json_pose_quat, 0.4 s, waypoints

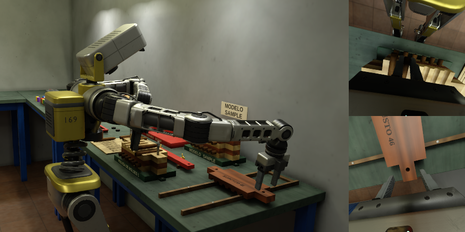R 489 -513 938, 0 20 -98, 100 0 0, 68. L 210 -28 979, -19 1 -98, 0 100 1, 17. Base. Camera -403 -1316 1400, 52 83 -19, 85 -53 3
{"right": {"position": [0.489, -0.513, 0.938], "rotation": [0.071, -0.703, -0.704, -0.072], "gripper": 0.068}, "left": {"position": [0.210, -0.028, 0.979], "rotation": [0.095, -0.001, -0.995, -0.004], "gripper": 0.017}, "base": [0.000, 0.000, 0.000]}

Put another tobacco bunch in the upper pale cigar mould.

{"left": {"position": [0.210, -0.028, 0.966], "gripper": 0.015}}
